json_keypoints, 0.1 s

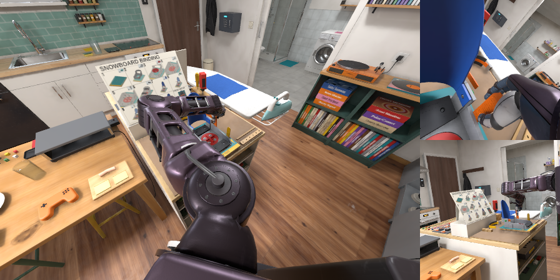R 165 -706 121, 5 -10 -99, -15 -98 9, 27, tips 13 20 105, 20 59 106, 5 59 105, -9 34 55, -18 32 50. Base. Head -78 46. Camera 67 -83 608, 14 -68 -72, -98 -20 0
{"arm": {"points": [158.8, -693.9, 239.7, 168.9, -683.4, 118.4, 161.8, -729.3, 122.8], "thumb": [12.5, 19.8, 104.6], "index": [19.6, 59.0, 105.7], "middle": [5.1, 59.1, 105.0], "ring": [-8.7, 34.1, 55.2], "little": [-18.4, 32.3, 49.9]}, "base": [0.0, 0.0, 0.000], "head": [-1.365, 0.804]}

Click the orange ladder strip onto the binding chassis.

{"arm": {"points": [154.2, -692.8, 244.6, 170.6, -683.5, 123.9, 159.0, -728.3, 127.8], "thumb": [12.6, 20.1, 104.5], "middle": [5.0, 59.8, 105.3], "ring": [-8.7, 33.8, 55.4], "little": [-18.0, 32.2, 49.2]}, "base": [0.0, -0.1, 0.000]}
